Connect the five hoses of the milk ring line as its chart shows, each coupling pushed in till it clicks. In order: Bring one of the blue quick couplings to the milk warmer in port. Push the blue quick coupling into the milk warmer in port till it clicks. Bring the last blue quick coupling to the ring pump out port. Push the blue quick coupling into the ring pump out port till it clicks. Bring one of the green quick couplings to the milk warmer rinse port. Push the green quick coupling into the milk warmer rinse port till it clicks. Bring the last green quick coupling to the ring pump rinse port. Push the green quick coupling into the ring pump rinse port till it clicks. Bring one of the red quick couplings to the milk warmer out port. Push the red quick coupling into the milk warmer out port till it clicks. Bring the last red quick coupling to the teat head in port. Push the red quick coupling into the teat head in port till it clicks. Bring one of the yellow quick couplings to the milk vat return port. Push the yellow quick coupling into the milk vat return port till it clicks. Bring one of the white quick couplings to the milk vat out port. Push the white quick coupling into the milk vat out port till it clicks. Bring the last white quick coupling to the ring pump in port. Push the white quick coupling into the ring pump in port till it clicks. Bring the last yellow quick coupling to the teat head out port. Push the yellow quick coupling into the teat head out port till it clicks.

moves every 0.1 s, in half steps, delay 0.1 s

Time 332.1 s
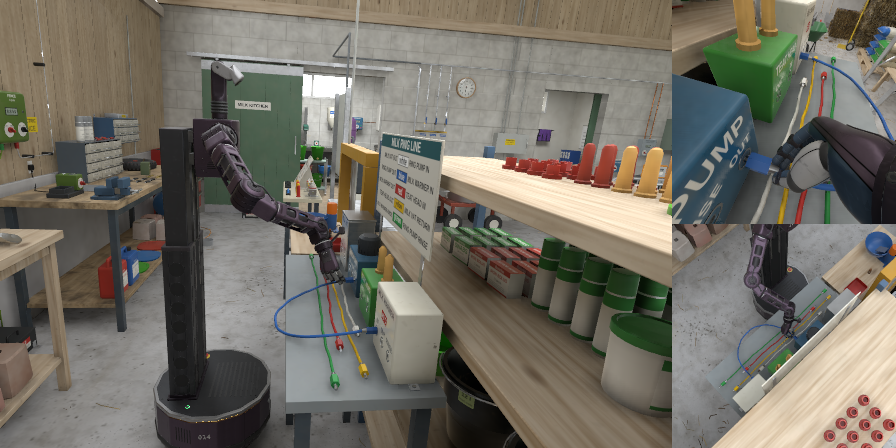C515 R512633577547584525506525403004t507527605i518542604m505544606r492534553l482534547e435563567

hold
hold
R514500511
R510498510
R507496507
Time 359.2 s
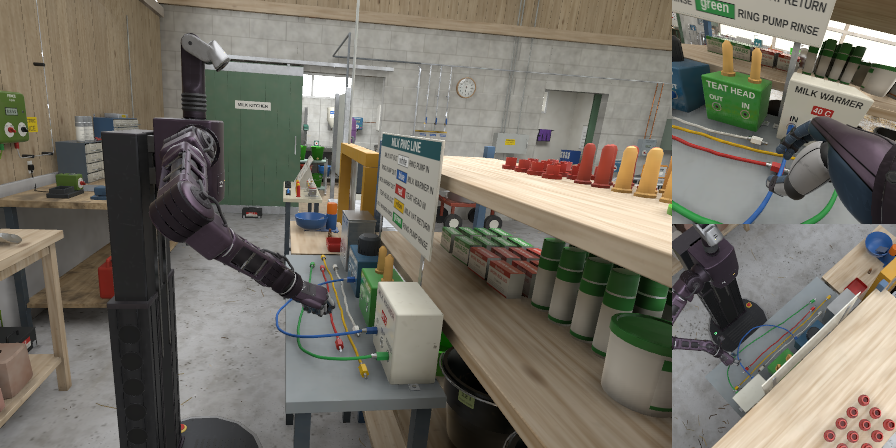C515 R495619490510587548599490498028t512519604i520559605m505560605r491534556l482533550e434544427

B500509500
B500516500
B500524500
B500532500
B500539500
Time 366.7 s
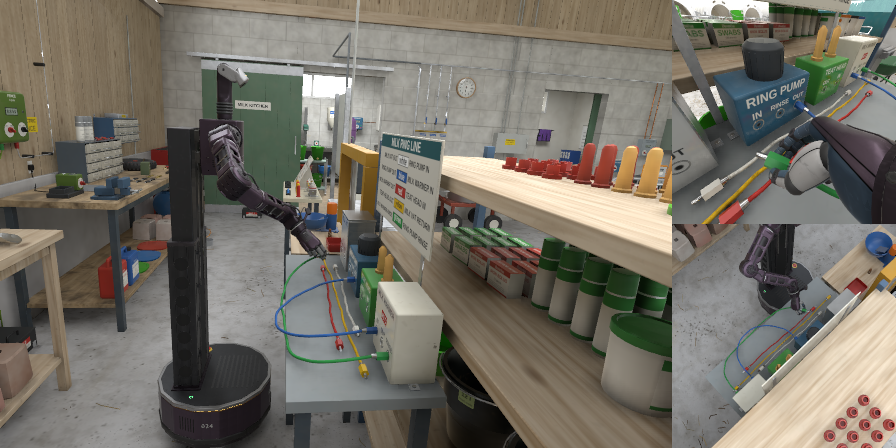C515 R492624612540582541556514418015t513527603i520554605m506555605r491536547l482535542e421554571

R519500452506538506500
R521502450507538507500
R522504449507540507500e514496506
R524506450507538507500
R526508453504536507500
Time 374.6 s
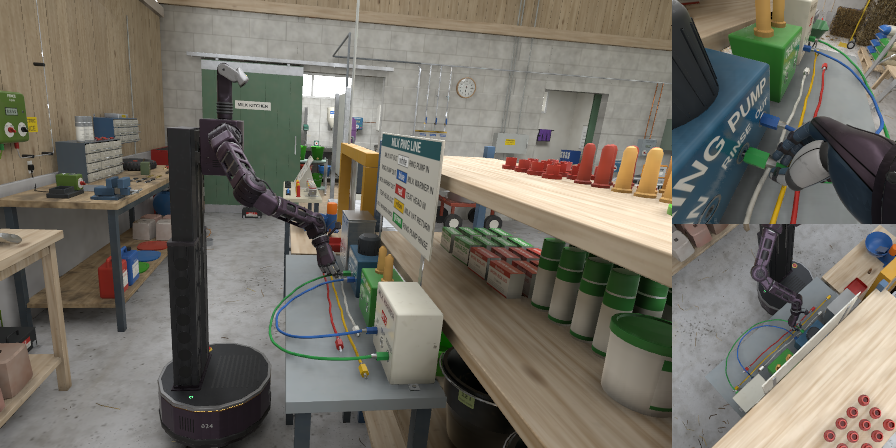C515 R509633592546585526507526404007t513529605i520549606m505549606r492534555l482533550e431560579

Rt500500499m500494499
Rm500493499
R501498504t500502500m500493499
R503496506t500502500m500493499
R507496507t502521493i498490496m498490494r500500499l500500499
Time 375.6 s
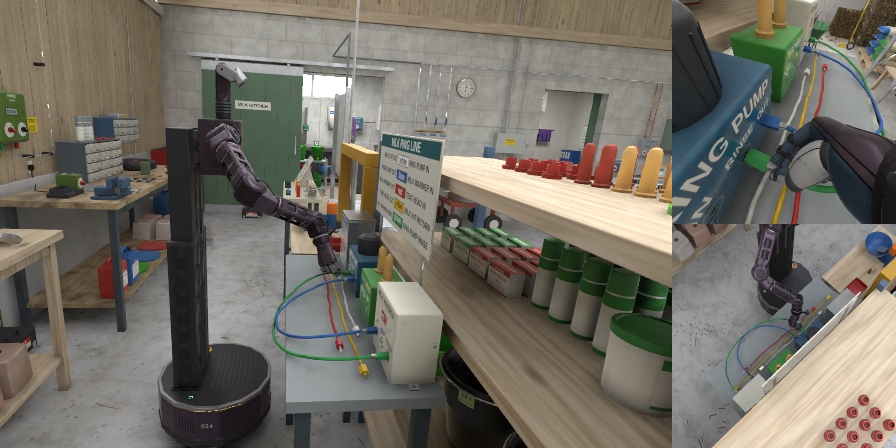C515 R509632593546585525506525403002t512528604i519542604m505544606r492534553l482533548e433561581

R538500512t506539478i496484492m498479487r500500498l500500498
R538500515t505535482i496486493m498480488r500500498l500500498
R534500517t504530486i497489495m498483490r500501498
R531500517t503526490i498492497m499485493r500501499
R518502513t503520493i499494498m499488494r500501501l500500501
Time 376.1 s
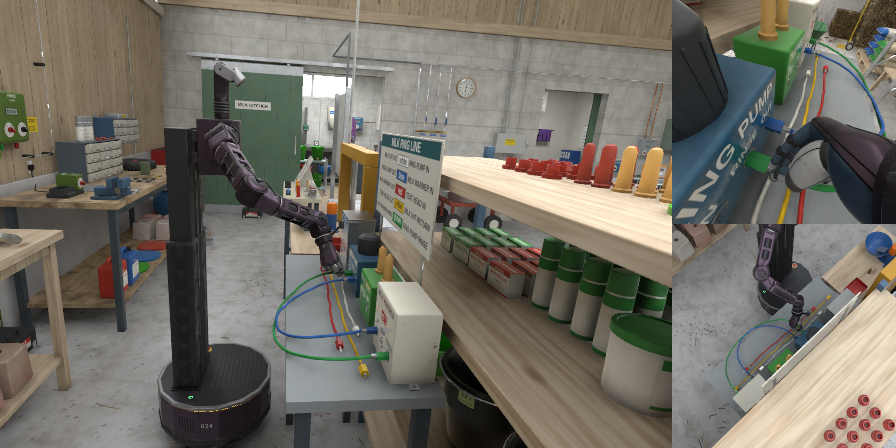C515 R511632592546585525506525403002t512528605i519542604m505544606r492534550l482534545e434562582

R503504508t502514496i500497499m500491496
R502504510t502512497i500499500m500492497r500500502l500500502
R504502510
hold
Rr500499501l501500501
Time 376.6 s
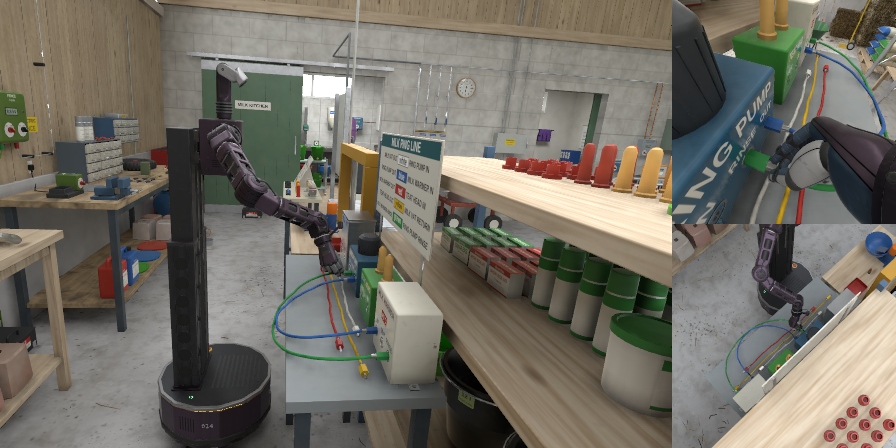C515 R511632592546585525507525403004t513527605i520543605m505544607r492535552l482534547e433561581

hold
R507502507t501510497i499499499m500494497r500500501
R501500504t500503498i500506500m500502498r500500502l500500501
R499498501t500495499i500513500m500512498
R500498503t500492499i501515500m500514498l500500501
R492486500497496500500t500491500i500512500m500513499r500500502l500500501
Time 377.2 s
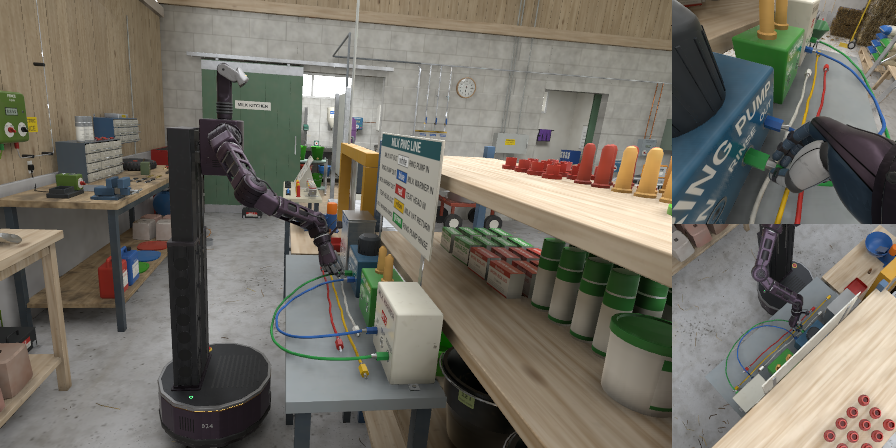C515 R510632593547585526507526404012t513526604i520551605m505550605r492534554l482534548e432561580

R477462500494492500500i500506500m500507500e487468473
R467450499489484503500t500498500m500502500
R469458503486476506500l500499501
R473472510482470507500
R476480513479466507500
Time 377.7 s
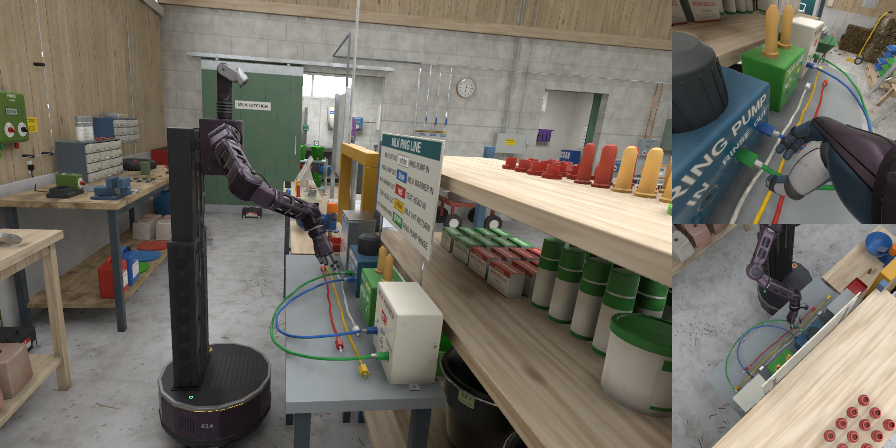C515 R505624592541588525519518403028t513519604i520559605m505560605r492534556l482533550e429554575

R477486514477466509500
R480488514477466509500
R482490516477466509500
R482492519479466507500
R485494521477464509500
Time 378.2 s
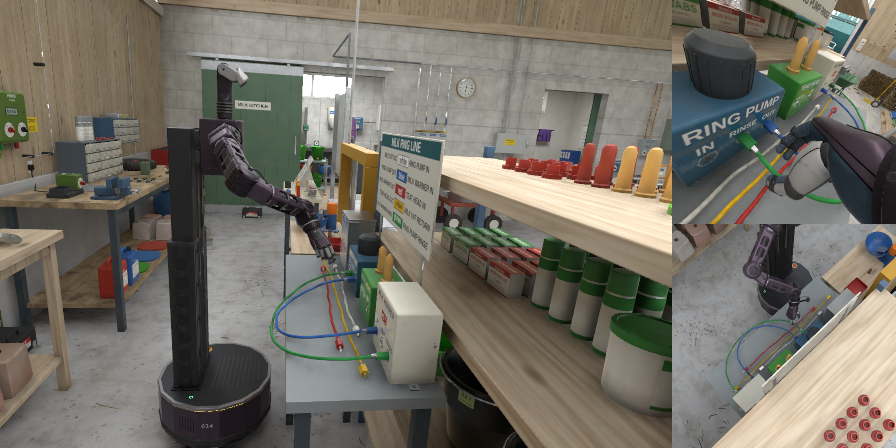C515 R499621595529594517546502411028t513519604i520559605m505559605r492534556l482533550e427551572

R487494524477464509500
R489496526477466509500
R490498527477466506500
R492500528477466506500
R490500530479466507500
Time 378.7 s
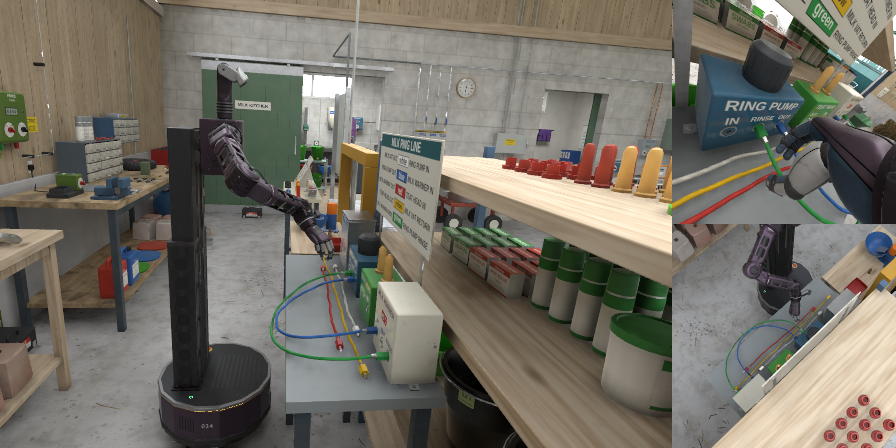C515 R496620601518598504572489432028t513519604i520559605m505559605r492534556l482533550e427551572

R490498530477464509500
R489500528477464509500
R490500527477466509500e510496504
R490500527479466507500
R492500528479466507500
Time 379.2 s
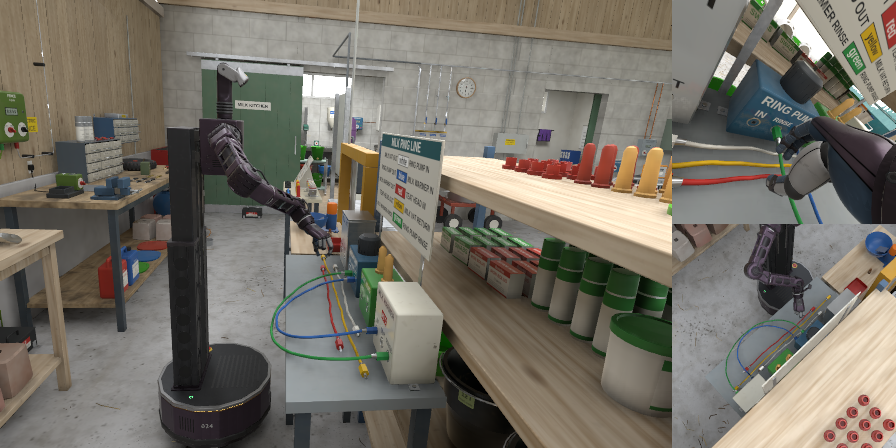C515 R494620607512599490589485456028t513519604i520559605m505559605r492534556l482533550e429551573

R490500530479466507500
R489500528477466509500
R489500528477466509500
R490500527477466509500
R490500527479466507500
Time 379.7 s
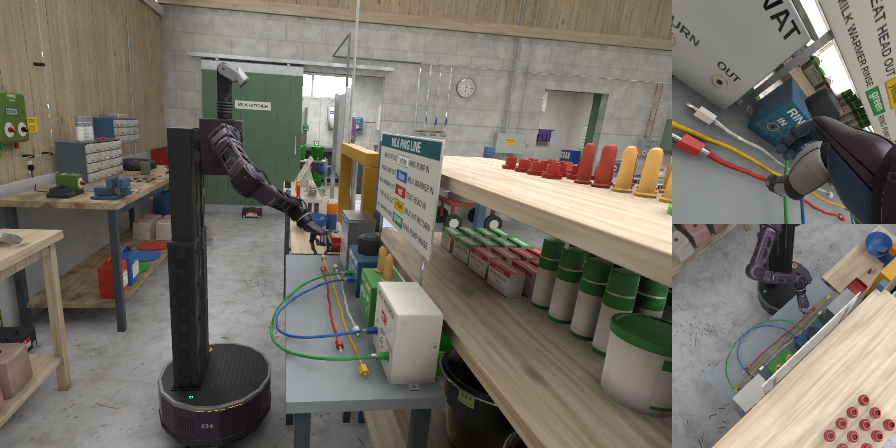C515 R491620613511596475598486487028t513519604i520559605m505559605r492534556l482533550e431552574

R489500526480468506500
R492500523483472506500
R493500516487482504500
hold
hold
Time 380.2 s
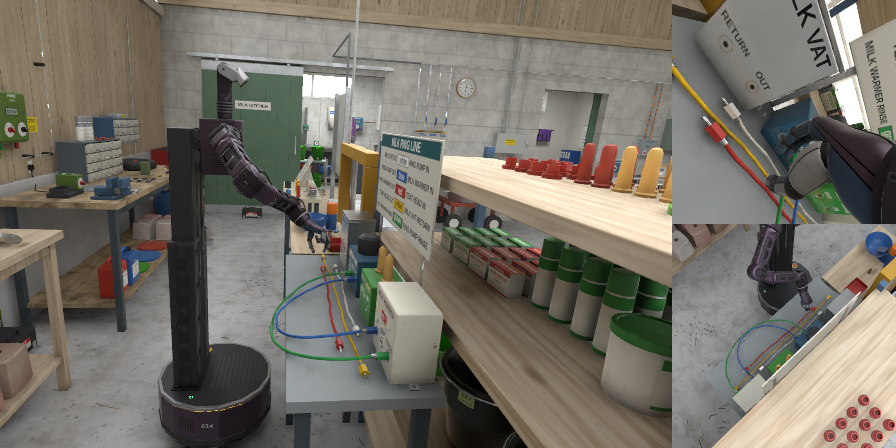C515 R489620617513592464599491511028t513519604i520559605m505559605r492534556l482533550e432552576

hold
B500498500
B500494500
R500500500500498500500 B500488500
B500481500
R499500499 B500474500
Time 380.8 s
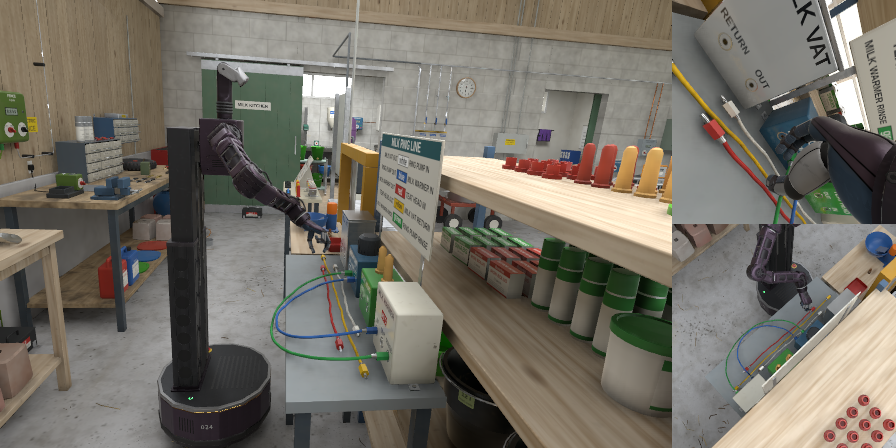C515 R490620615513592464599491512028t513519604i520559605m505559605r492534556l482533550e433552573

B500468500
B500463500
B500458500
B500454500
B500450500
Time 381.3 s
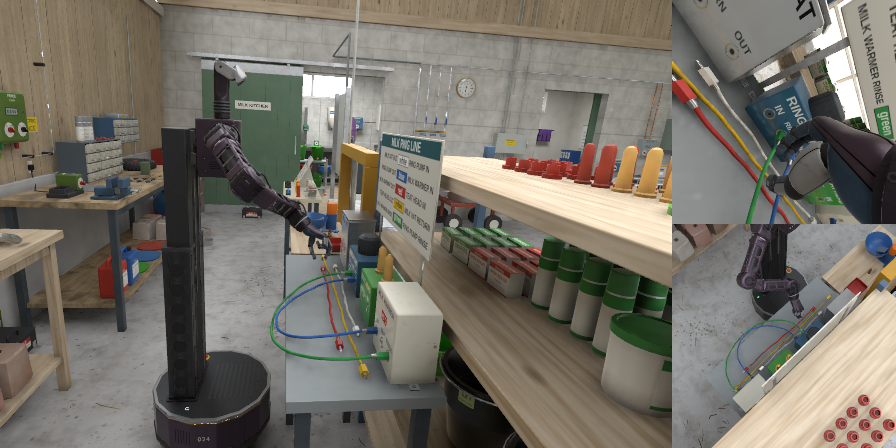C515 R492620597513592464599491512028t513519604i520559605m505559605r492534556l482533550e435552555

B500446500
B500444500
B500441501
R500498503 B500440501
B500440500
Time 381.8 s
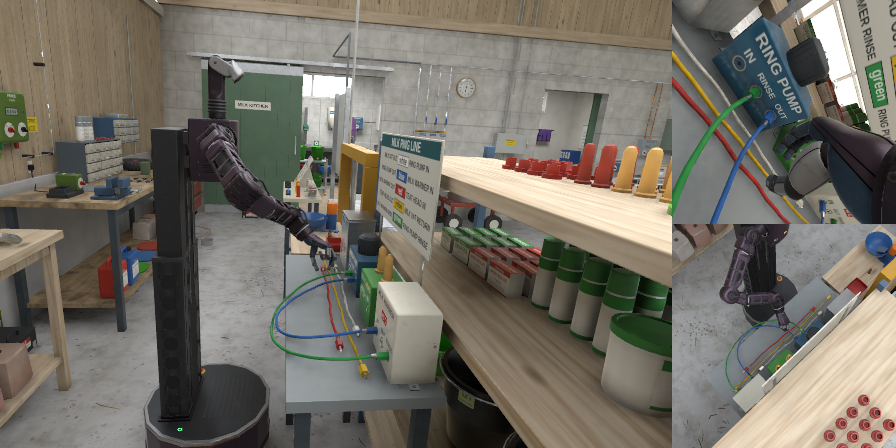C515 R496620568513592464599491512028t513519604i520559605m505559605r492534556l482533550e439552526

B500441500
B499441500
B499442500
B500446500
B500449500
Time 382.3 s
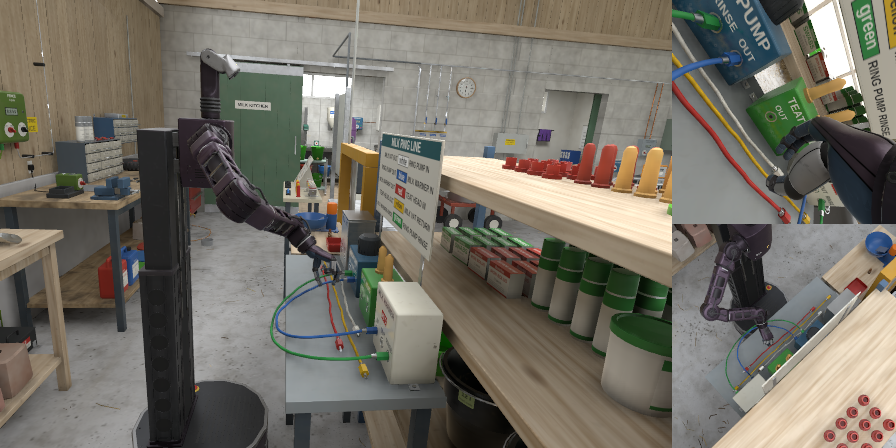C515 R500620535513592464599491512028t513519604i520559605m505559605r492534556l482533550e443552494

B500453500
B500457500
B500463500
B500467500
B500473500
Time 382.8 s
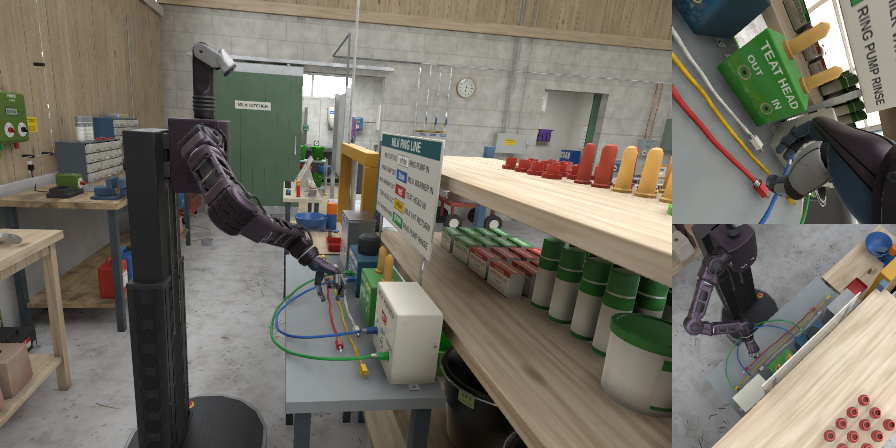C515 R503620510513592464599491512028t513519604i520559605m505559605r492534556l482533550e446552469

B500480500
B500487500
B500493500
hold
hold
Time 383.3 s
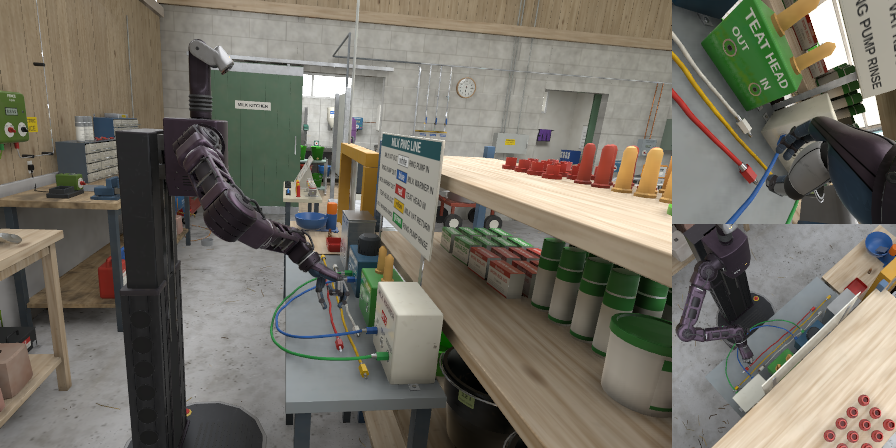C515 R504620501513592464599491512028t513519604i520559605m505559605r492534556l482533550e447552459

hold
hold
hold
R507528496493500499500
R515558490486502497500
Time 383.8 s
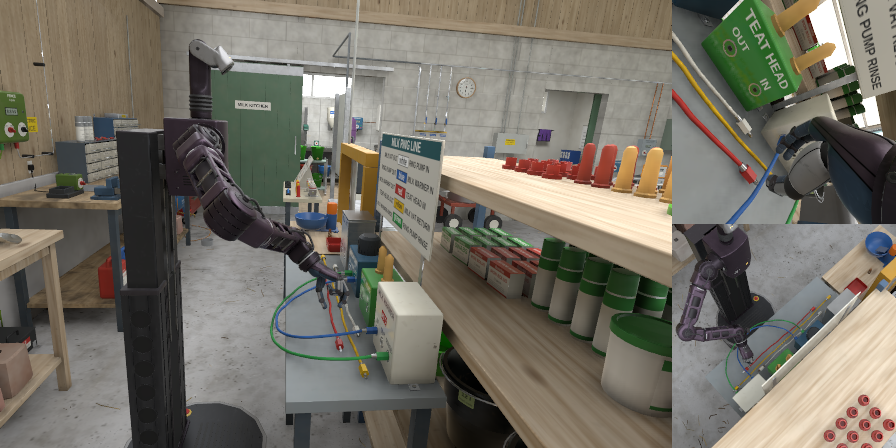C515 R504621501513592464599491512028t513519604i520559605m505559605r492534556l482533550e448553460

R521578487483502497500
R520578486484502499500
R515568481490500499500
R510556479
R507544479499500499500
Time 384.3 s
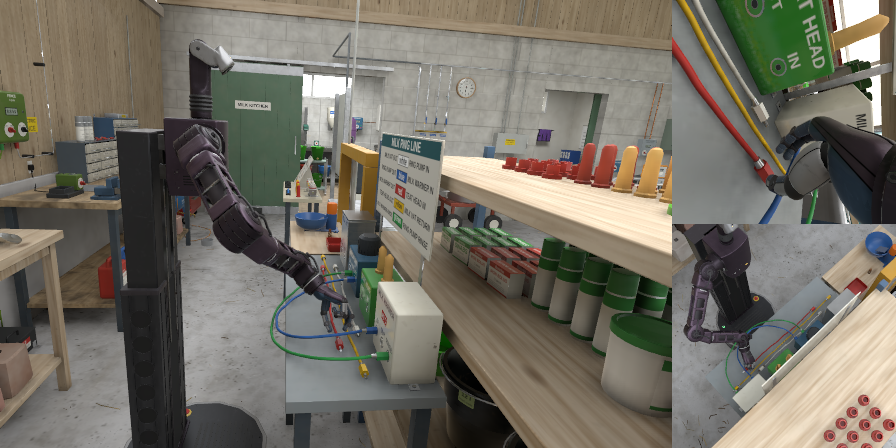C515 R509638496514587453599491512028t513519604i520559605m505559605r492534556l482533550e449563467

R504534482
R503520489e504504507
hold
hold
Rr500499500
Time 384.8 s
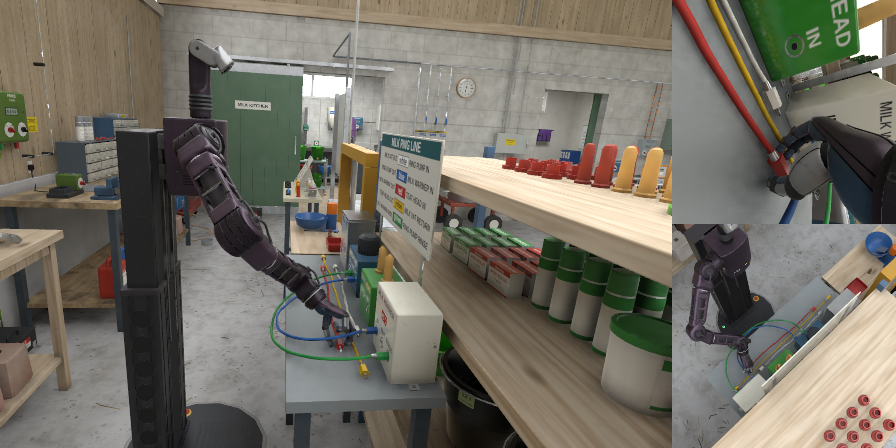C515 R510644493515587453599490512027t512520604i520560605m505559605r492534556l482533550e450564468

hold
Rt501504500i500496500m500496500
hold
Rm500496500
Rt501503500i500495500m500496500
R497504500499500501500t501503500m500496500
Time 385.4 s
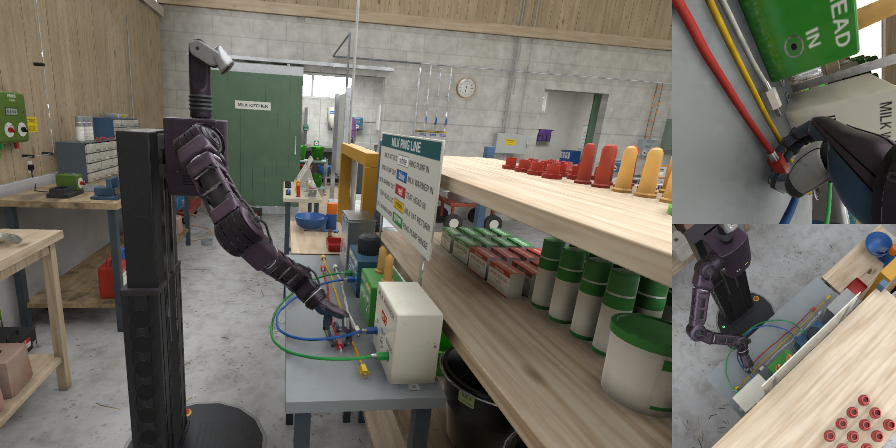C515 R510644493515587453599490512021t512523604i520558605m505555605r492533556l482533550e450564468

Ri500495500m500496500
Rt500498500i500494499m500501500
Ri500493500m500501500
hold
Ri500493499
Ri500491499r500501500
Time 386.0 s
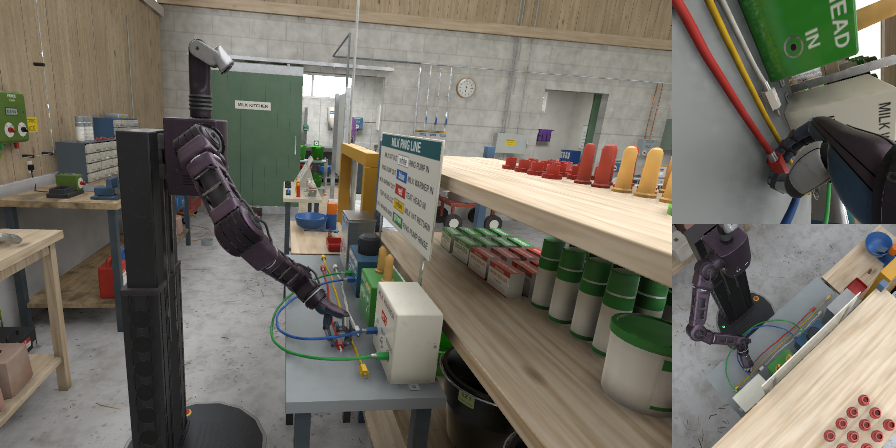C515 R510643493515587453599489512020t512522604i520555607m505554605r492533556l482533550e450564468

Ri500491499
Ri500491499
Rt501504500i500493498m500498500
Rt501513497i499489496m500493498r500500499l500500498
Rt502522493i498485494m499489496r500500497l501500498
Rt503524491i497483493m499489495
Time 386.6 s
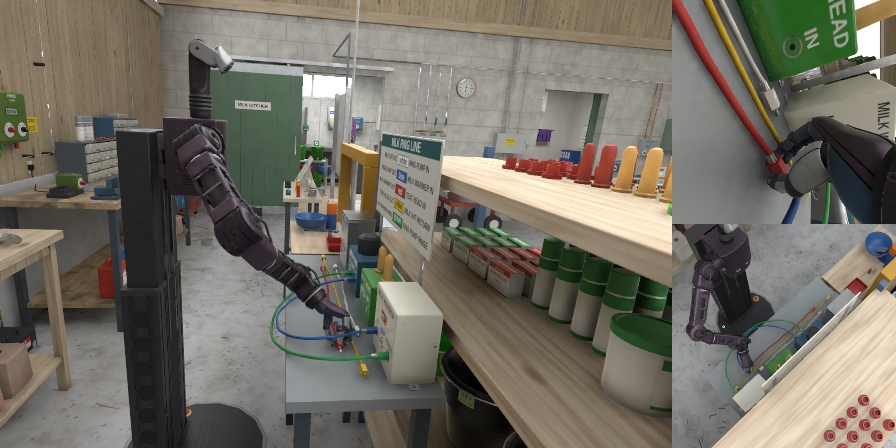C515 R511643493515587453599489512017t512523604i520552607m505552605r492534555l482533550e450564468

Rl501501498
Rr500500498
Ri498484494r500500498l500500498
Rt503523492r500500498l500500498
hold
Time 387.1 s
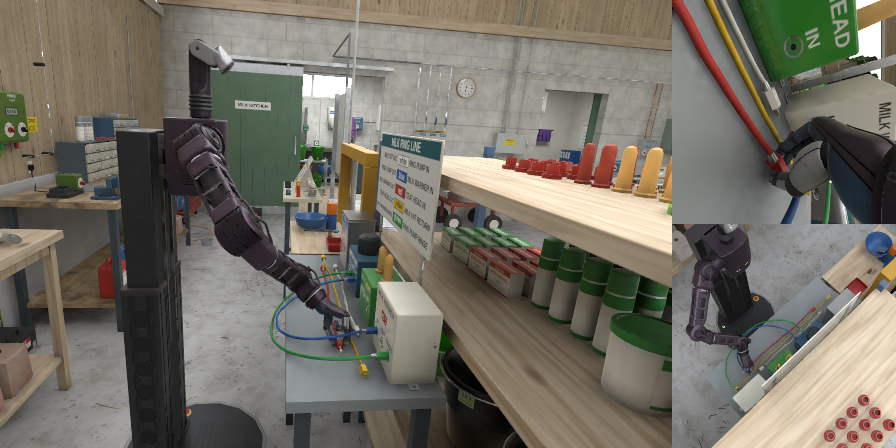C515 R511643493515587453599490512013t512525604i519550606m505551605r492534552l483533547e450564468

R496506501m500490495r500500498l500500498
R496504501
R494494514
R490480538t503524491i497483494m499489495r500500498l500501499
R495452534
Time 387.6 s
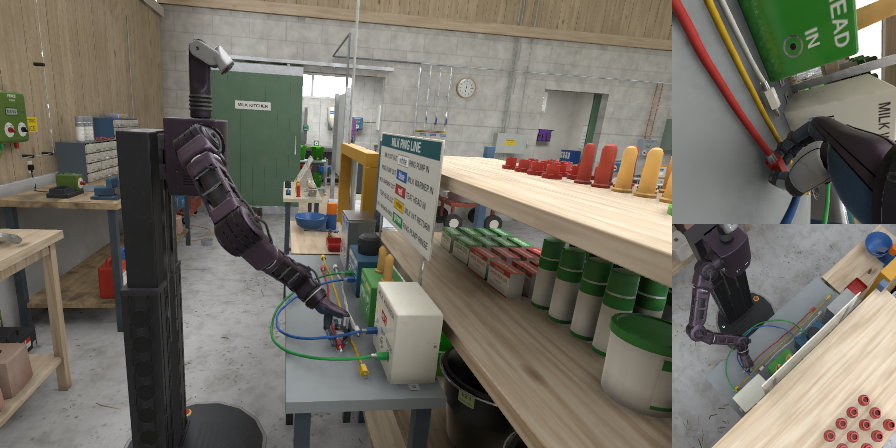C515 R510643493515587453599490512013t512524604i521549606m505551604r492534550l482533544e450564468

R500422497500498500500t502518495i497488496m500492498l500501499
R505418446t503519494i496488496m500492497r499501499l500501499
R511438409500498500500
R513464390500498500500t503521493i496486494m500493496
R515480382t503521492i495482492m500496498r500501499e469448458
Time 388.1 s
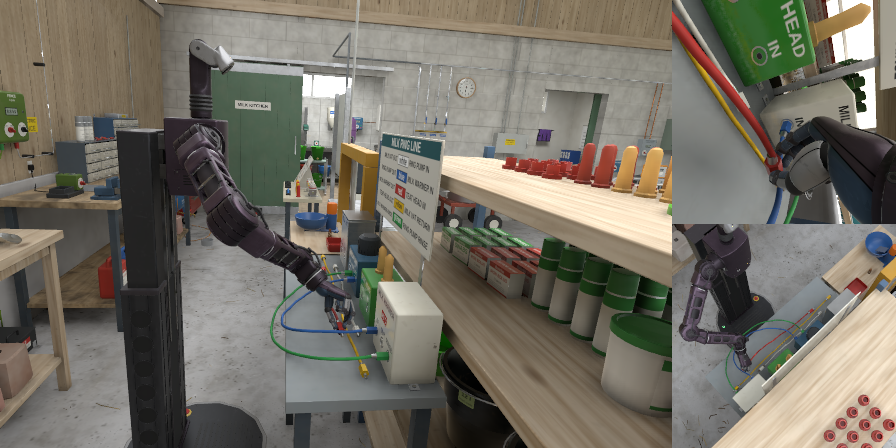C515 R511629488515587453599490514009t512526604i522550607m505546603r491535548l482535543e447555460

R515488385497494500500m500496498e471454466
R510492404496486501500r500501499
R506494433493476501500t506518493
R501498465492468503500
R497500486490462504500
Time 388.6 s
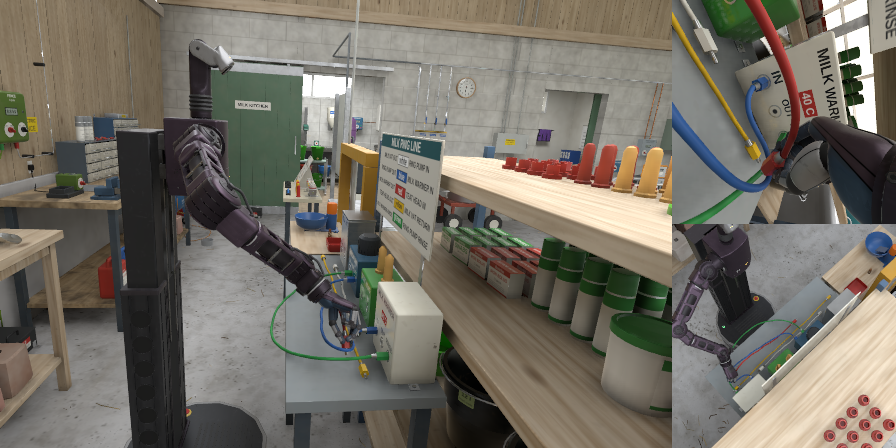C515 R514625465519586453597492523004t509529603i523550607m505541600r491536547l482535543e440545452

R496500496490460504500
R496500501489458503500i493480492
R496500504489458503500
R496500504490458504500t506516494i492480491
R496500507490460504500
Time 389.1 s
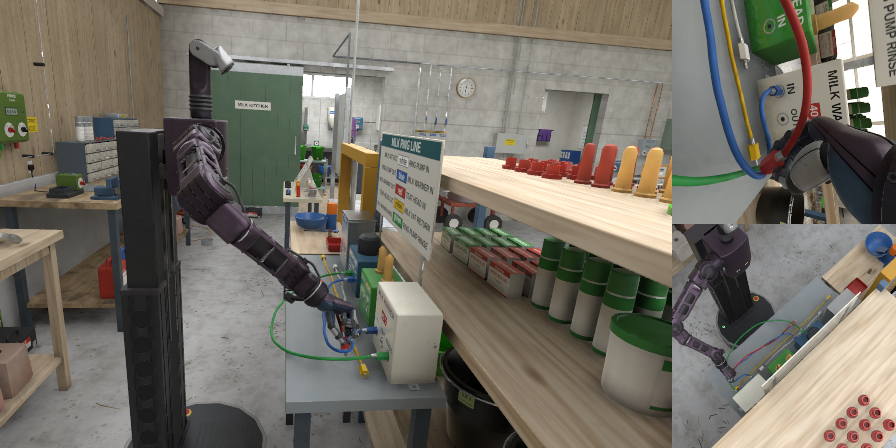C515 R513625464532584455584498554001t510531603i527549606m505541600r491536547l482535543e437542450

R496502507490460504500t507515495i490479491
R494502506489458503500i494480491
R496500507489458503500
R497500509490460504500i497477490
R499502510490460504500
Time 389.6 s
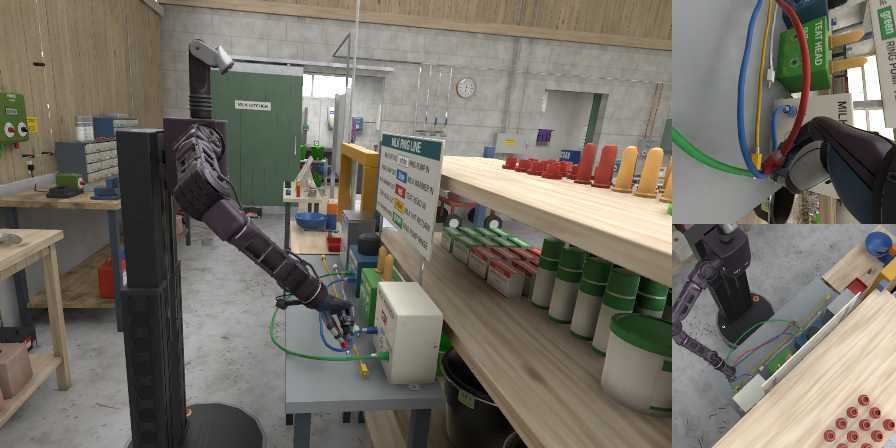C515 R512625467544581462560505580005t512528604i519552607m505540600r491536547l482535543e436540449

R500504511490458504500
R500504511489458506500
R502504510489458506500
R503504511490458504500
R504508513490458504500
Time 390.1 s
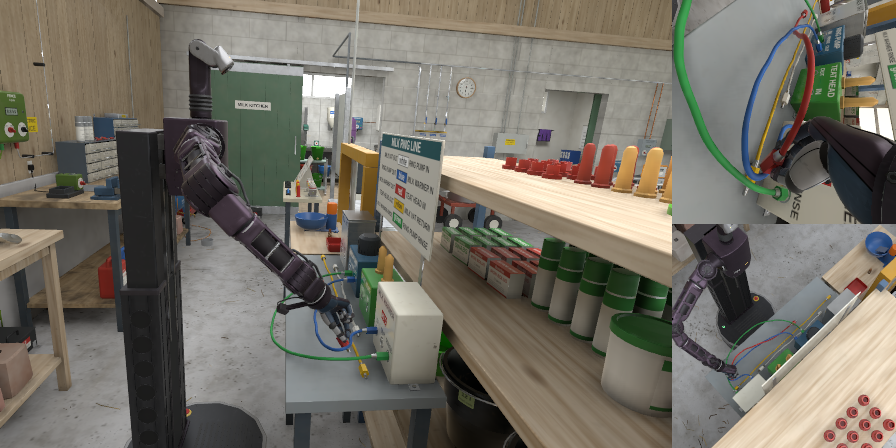C515 R512626470552581472529514595004t512529604i523551607m505540600r491536547l482535543e440538451

R507510513490460504500
R514514514490458504500
R520518517490460504500
R528522520490462504500
R538520518492470503500
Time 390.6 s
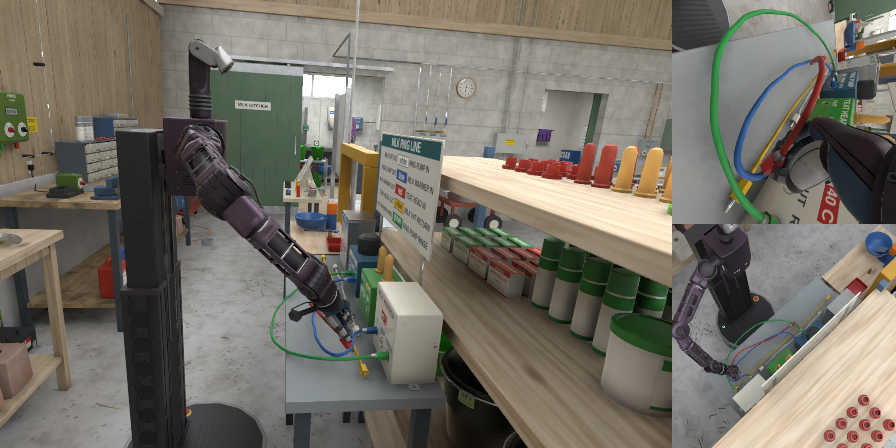C515 R515629473557581485494522597004t511530604i523551607m505540600r491536547l482535543e447541455

R552516515496480501500
R545510511497492500500
R527504507
R510500504
hold
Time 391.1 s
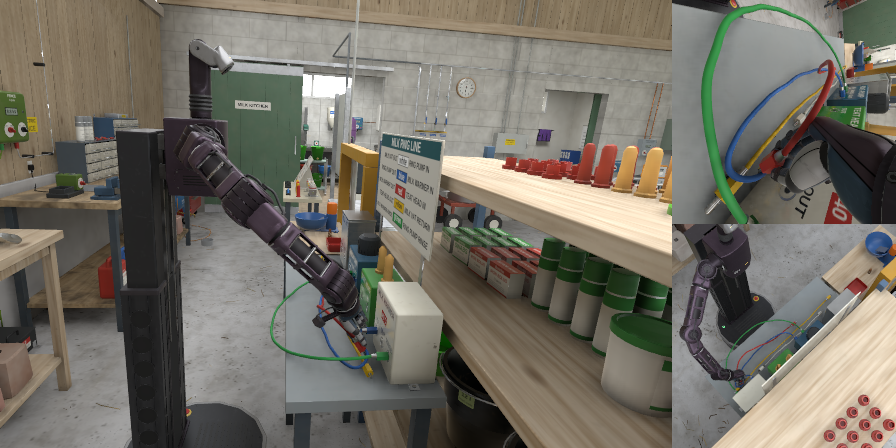C515 R524632476557581491479525595004t512529604i523551607m505540600r491536547l482535543e456546462

hold
R496500507501508499500
R489498511504516496500
R482498513506522494500
R480496514506522494500
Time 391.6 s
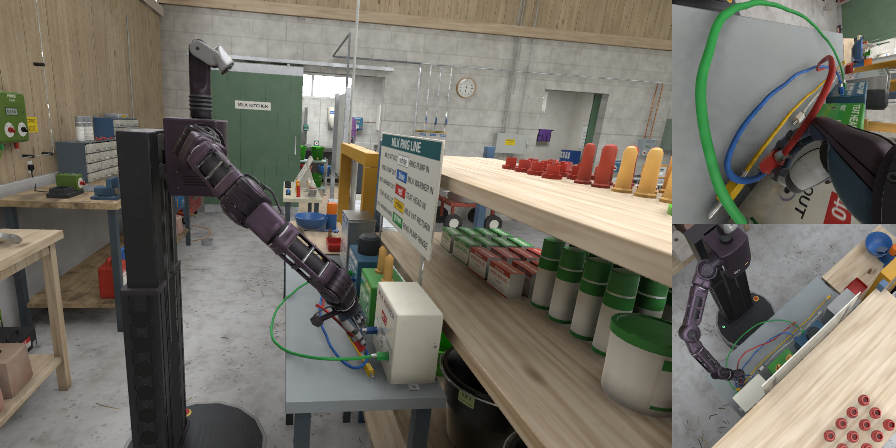C515 R523632477558581489485524596004t512529604i523551607m505540600r491536547l482535543e454545461

R479496516506524494500t506516494i493477490
R479496516506524494500
R480498517507526496500
R482496519507526496500
R482496521507528493500i497478491
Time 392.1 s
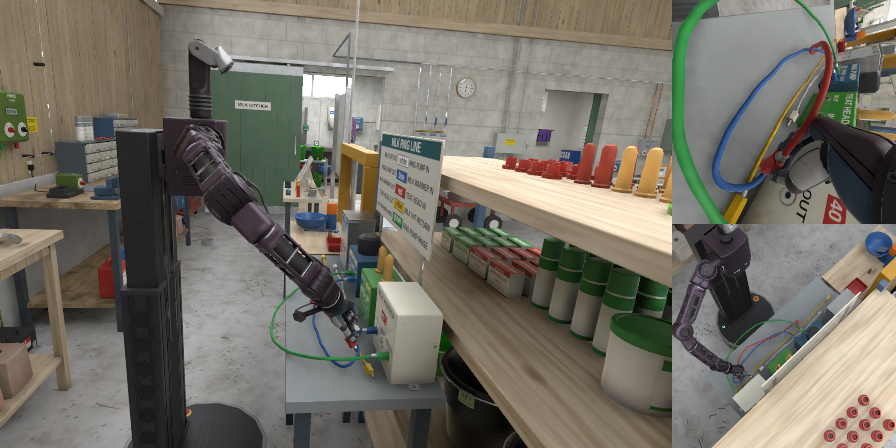C515 R517631480558579481505519598006t513527604i519551607m505540600r491536547l482535543e448543456

R480498526507530493500t500517493i499490497m500498500
R479500527508532494500
R479498533510534493500t498499502i501501501m500503505r500498509l501498507
R480496534510536493500t499498502i502500500m500502504
R482496536510538493500t499500502
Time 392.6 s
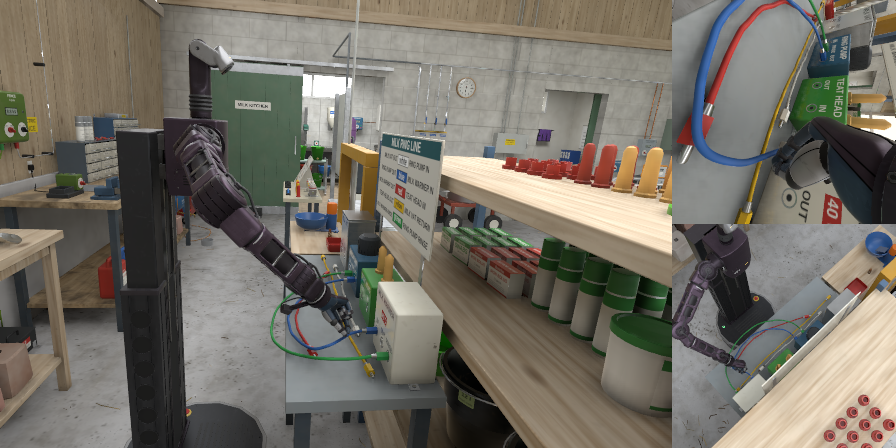C515 R513631485556578471532512594000t513536603i518542605m505541602r492535548l482534544e443545453

R488498530507530493500t500503501
R493498518t501508497i499495498m500497498r500500499
Rt502517492i497491496m499492496r500500497l500500498
Rt502521489i496489495m499489494
R500498503500500500500t501514494i498492497m500493497
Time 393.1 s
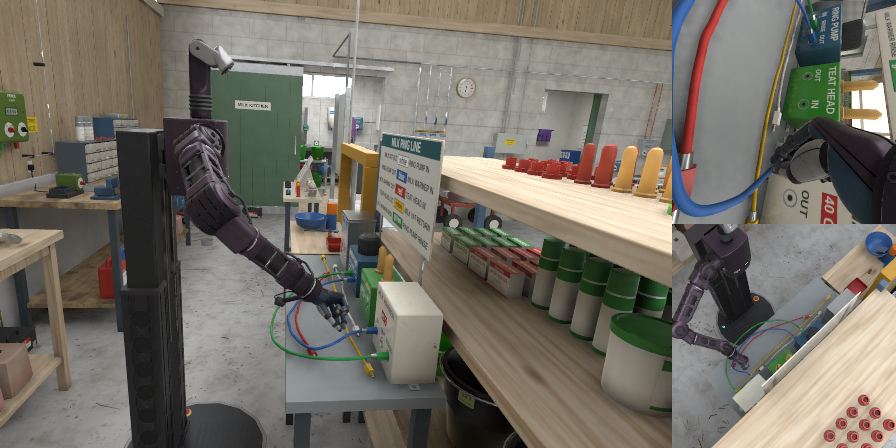C515 R510631490553577464550506586000t513537604i520542605m505541604r492534554l482533549e440548454

R499484507503506500500t502507497i500496499m500498499
R497466511507514501500t500495500i502505500m500508501r500500501l501500501
R490458510510520504500t499485501i501513500m500516501r500500502l500500501
R482464507511524503500t499484501i500514500m500516501
R470476502514528503500m500511501r500500502l500500501
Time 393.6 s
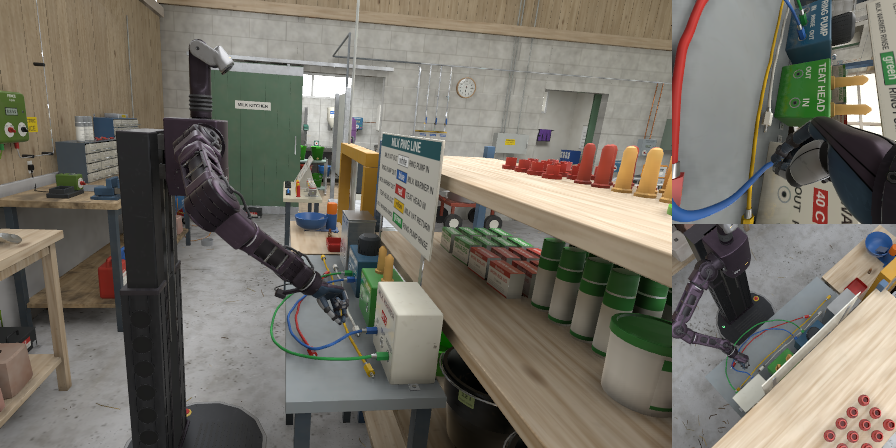C515 R509626491549579464557503582000t513534603i520546606m505546604r492534554l482533548e440545452

R460486498516530504500l500500501
R456490493516532504500m501501500l500500501
R453492493516532504500
R453494493516534504500
R453494493516534504500
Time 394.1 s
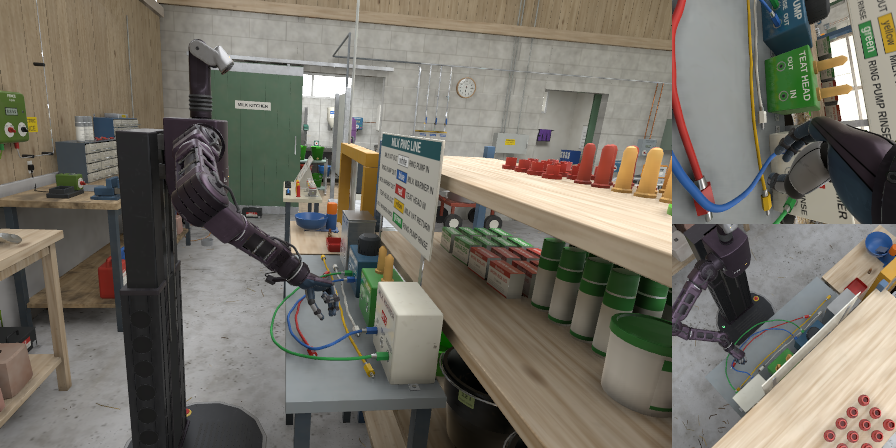C515 R500622490537585463576495565023t512522604i520557606m505557605r492534556l482533550e435543449

R455494495516532504500
R456494493516530504500
R460494495514526503500
R467496496511522503500
R482498499506514503500
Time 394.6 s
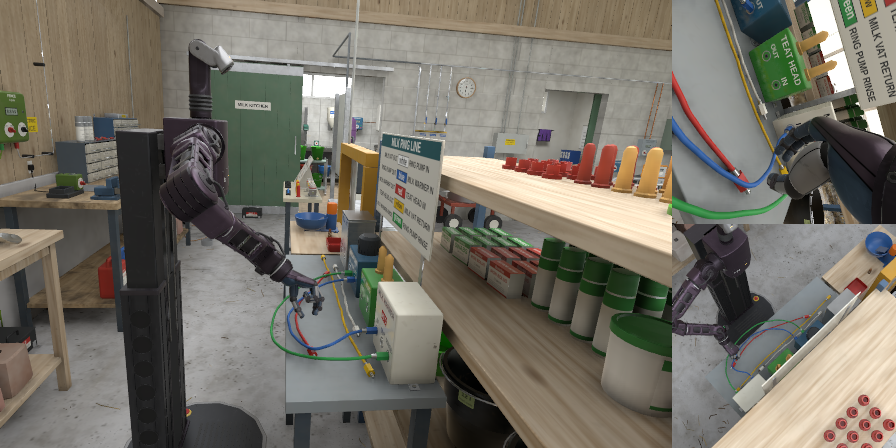C515 R488621488524591467591491541023t512521604i520557606m506557605r492534556l482533550e430540447

R493498501
hold
hold
hold
R511524520494500497500t500498500i499502499m500503500
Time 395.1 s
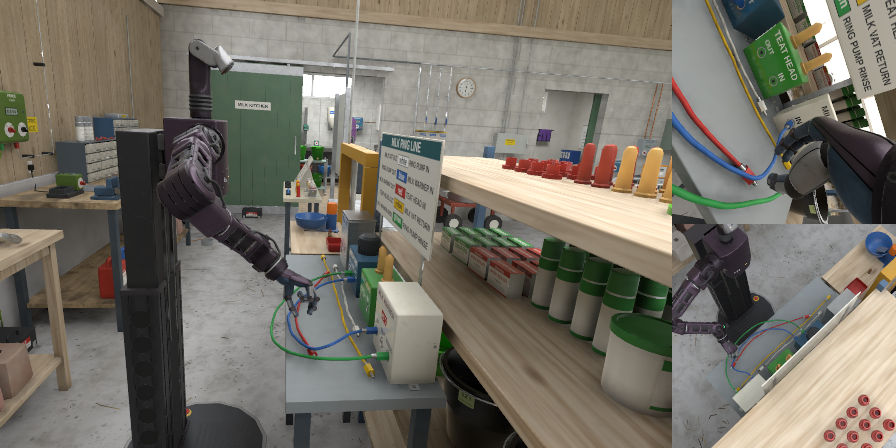C515 R486620488521592468593491535023t512521604i520557606m506557605r492534556l482533550e429539447

R523550537487502493500
R530570546484502493500i500502500e547588546
R531574542483502494500
R523566525
R510554507494500497500
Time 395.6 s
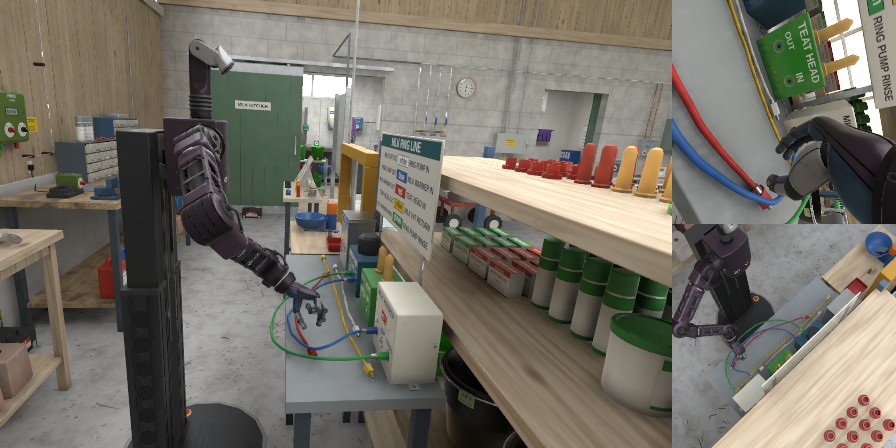C515 R492634496525588459593490535027t512520604i520559605m506560605r492534556l482533550e437554455

R499540493499500499500
R493530485
R489520480
R488512477
R491510475
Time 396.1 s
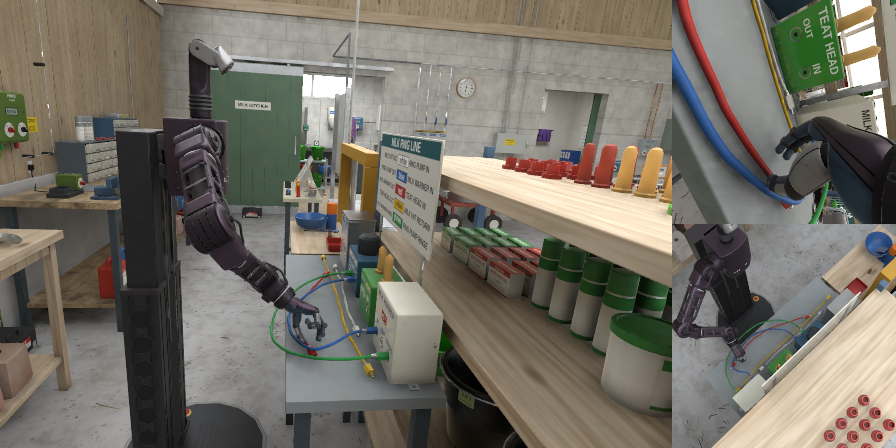C515 R491642492525587458593490535027t512520604i520559606m506560605r492534556l482533550e437560458

R498508473
R504506470t500499501
R508504469
R510504467
R511504469
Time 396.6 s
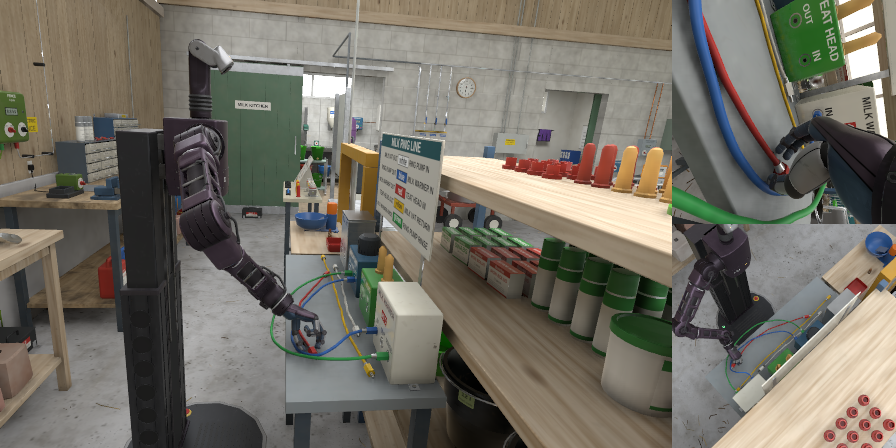C515 R492644485525587458593490535026t512521604i520559605m506560605r492534556l482533550e435558456

R508504477t501497501
hold
Rt501496501
hold
Rt501495500
R500504497500502500500t500504500i500494500m500495500
R501504493500506500500
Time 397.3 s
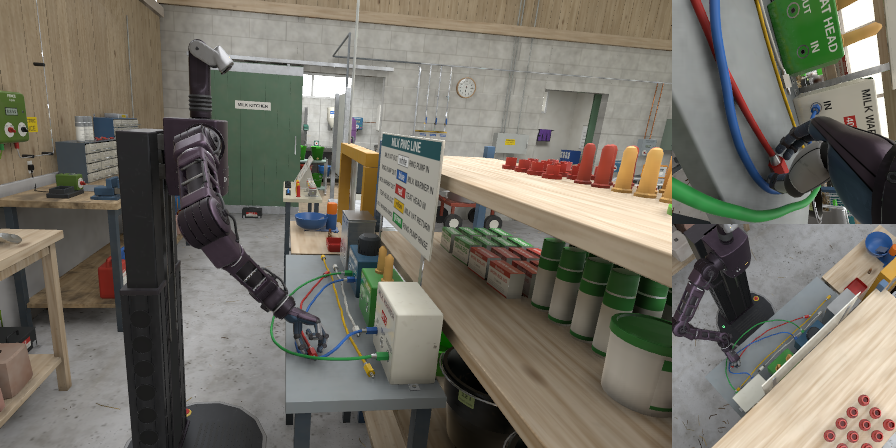C515 R493644482525587458593490535025t513522604i520559606m506559605r492534556l482533550e435557455

R501504493500506500500i500494500m500495500
Rt499504500i500493500m500495500
Rt499499500i500499500m500495500
Rt499501500i499497499m500499500
Rt500511497i499492498m499495498r500500499
